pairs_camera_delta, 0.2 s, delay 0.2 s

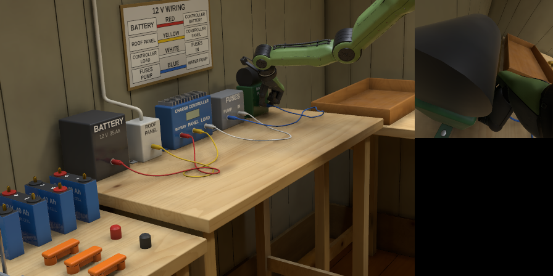R 213 -107 2210, -20 94 29, 68 -8 73, 1, tips 16 35 105, 18 57 108, 6 46 62, -10 43 55. Base. Camera 530, -6 -96 -27

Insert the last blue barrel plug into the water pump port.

position x=-8 y=-1 z=+3 rotation rx=-0.8 ry=-0.1 rz=+0.6 grip=-1 thumb thumb_x=+2 thumb_y=+16 thumb_z=-10 index index_x=+4 index_y=-19 index_z=-13 middle middle_x=+0 middle_y=-1 middle_z=+1 ring ring_x=+0 ring_y=+0 ring_z=+0 | base forward=+0 left=+0 turn_left=+0.0
